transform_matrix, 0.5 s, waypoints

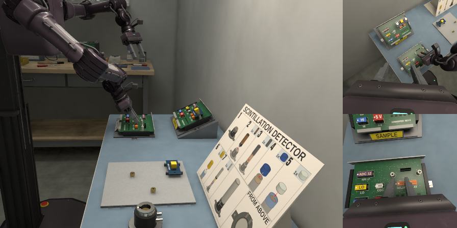R 456 1 858, 54 -1 -84, -1 -100 0, 26. L 469 211 1139, 38 -33 -87, -65 -76 0, 60. Base. Camera 439 -1280 1321, 14 94 -32, 99 -13 4
right matrix: 0.839 -0.009 0.545 0.456 -0.006 -1.000 -0.007 0.001 0.545 0.003 -0.839 0.858; gripper: 0.026
left matrix: 0.657 -0.651 0.379 0.469 -0.564 -0.759 -0.326 0.211 0.500 0.001 -0.866 1.139; gripper: 0.060
base: 0.000 0.000 0.000

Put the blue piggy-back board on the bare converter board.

right matrix: 0.839 -0.008 0.544 0.472 -0.004 -1.000 -0.009 -0.061 0.544 0.005 -0.839 0.901; gripper: 0.038
left matrix: 0.657 -0.651 0.379 0.469 -0.564 -0.759 -0.326 0.211 0.500 0.000 -0.866 1.139
